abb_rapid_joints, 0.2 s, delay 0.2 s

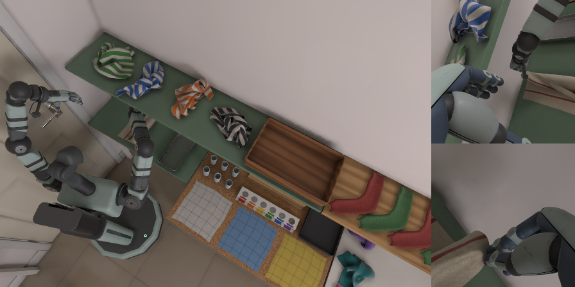R joints 142 10 39 83 47 -9 -9, 638 -141 108, 17 -2 -99, 97 -17 17, 0, tips 13 34 105, 18 41 105, 7 42 106, -10 38 102. L joints 170 13 38 43 -45 -104 22, 347 104 462, 6 5 -100, -66 76 0, 81, tips 13 10 103, 18 -89 104, 3 -90 105, -11 -90 102. Torso joints 437. Base. Camera -144 -602 1431, 42 3 -91, 19 -98 6
T_ROB_R: MoveAbsJ [142.1,9.9,38.7,82.6,46.7,-9.3,-8.9], vmax, fine, tool0;
T_ROB_R: g_MoveTo 0.0;
T_ROB_R: Set_thumb [13.3,33.8,105.4];
T_ROB_R: Set_index [18.0,41.3,105.3];
T_ROB_R: Set_middle [6.8,41.9,106.1];
T_ROB_R: Set_ring [-10.5,37.8,101.7];
T_ROB_L: MoveAbsJ [170.3,13.5,38.4,43.0,-45.3,-103.6,22.3], vmax, fine, tool0;
T_ROB_L: g_MoveTo 80.6;
T_ROB_L: Set_thumb [12.6,10.3,103.3];
T_ROB_L: Set_index [17.7,-89.0,104.3];
T_ROB_L: Set_middle [3.4,-89.5,105.3];
T_ROB_L: Set_ring [-10.5,-90.1,102.1];
Set_torso [437.3];
Set_base [0.0,0.0,0.0];

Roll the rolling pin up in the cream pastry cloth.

T_ROB_R: MoveAbsJ [138.6,6.4,38.8,78.7,43.8,-5.7,-8.9], vmax, fine, tool0;
T_ROB_R: Set_thumb [16.7,67.4,87.2];
T_ROB_R: Set_index [15.4,21.9,95.7];
T_ROB_R: Set_middle [4.0,31.5,100.2];
T_ROB_R: Set_ring [-10.5,38.6,101.7];
Set_base [0.0,-0.2,0.0];
